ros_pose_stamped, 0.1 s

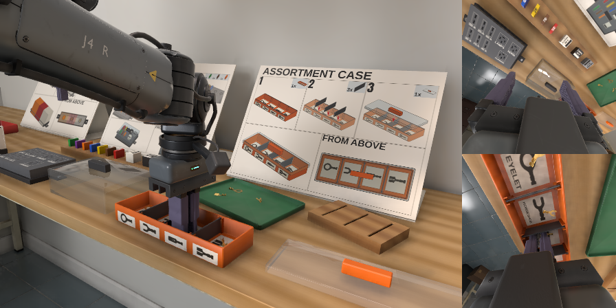R 276 -248 18, 0 0 -100, 96 -26 0, 9. L 419 100 193, 0 0 -100, 34 -94 0, 94. Base. Camera -142 -516 281, 88 40 -27, 42 -91 2
right_pose: {position: {x: 0.2761, y: -0.2478, z: 0.0180}, orientation: {x: 0.795, y: 0.606, z: 0.000, w: 0.000}}
right_gripper: {position: 0.0092}
left_pose: {position: {x: 0.4190, y: 0.1003, z: 0.1933}, orientation: {x: 0.985, y: 0.172, z: 0.000, w: 0.000}}
left_gripper: {position: 0.0940}
base: {forward: 0.0000, left: 0.0000, turn_left: 0.000}

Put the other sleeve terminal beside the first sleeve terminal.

right_pose: {position: {x: 0.2761, y: -0.2478, z: 0.0305}, orientation: {x: 0.794, y: 0.608, z: 0.000, w: 0.000}}
right_gripper: {position: 0.0096}
left_pose: {position: {x: 0.4190, y: 0.1006, z: 0.1936}, orientation: {x: 0.985, y: 0.171, z: 0.001, w: 0.000}}
